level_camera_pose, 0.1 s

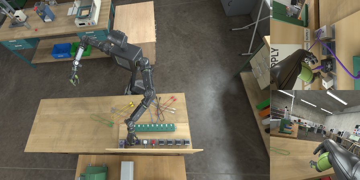R -827 1268 744, 17 79 -59, -46 -47 -75, 13, tips 15 27 124, 15 66 126, 6 44 74, -10 40 66, -21 40 59. L -201 1390 162, 50 82 -28, 65 -14 75, 32, tips 15 -23 124, 24 -69 125, 7 -71 125, -10 -41 63, -21 -39 58. Base. Camera 1492, -13 89 44, 99 15 0
R293817436517579441454453425013t500500500i500500500m500500500r500500500l500500500 L450848290550582472565486575032t500500500i500500500m500500500r500500500l500500500 B500500500

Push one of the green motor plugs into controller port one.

Rt500499500m500500499 L450848290550582472565486575034t500501500i500499500m499500500r500500503l500500501
